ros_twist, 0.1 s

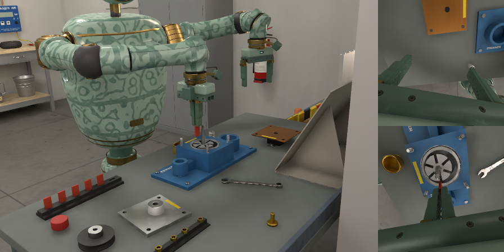R 487 17 150, 0 0 -100, 98 18 0, 4. L 420 362 212, 0 0 -100, -17 -99 0, 103. Base. Camera 1332 -673 491, -75 58 -31, 62 78 -4

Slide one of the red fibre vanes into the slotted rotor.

right_twist: {linear: {x: -0.003, y: -0.001, z: -0.102}, angular: {x: 0.00, y: 0.00, z: 0.00}}
right_gripper: {position: 0.000}
left_twist: {linear: {x: 0.000, y: 0.000, z: 0.000}, angular: {x: 0.00, y: 0.00, z: 0.00}}
left_gripper: {position: 0.103}
cmd_vel: {linear: {x: 0.000, y: 0.000}, angular: {z: 0.00}}
